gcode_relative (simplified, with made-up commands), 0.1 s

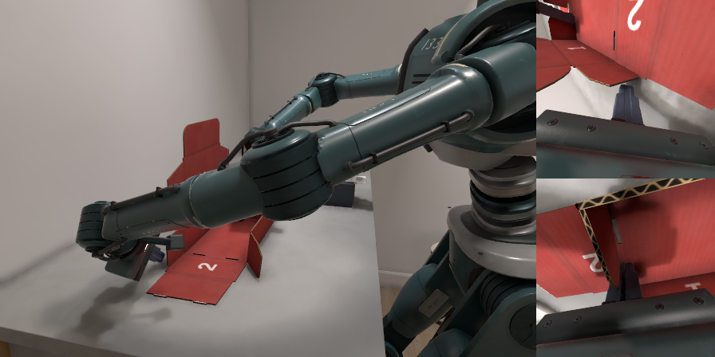R 521 -92 17, 27 1 -96, -2 100 0, 3. L 600 181 27, 11 -77 -63, 14 64 -76, 0. Base. Camera 223 740 362, 25 -93 -27, -97 -26 0

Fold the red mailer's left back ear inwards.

T1 G91 G1 X0.0 Y0.0 Z0.0 A0.0 B0.0 C0.0 S5.2
T2 G91 G1 X-10.2 Y1.6 Z3.0 A0.0 B0.0 C0.0 S0.3
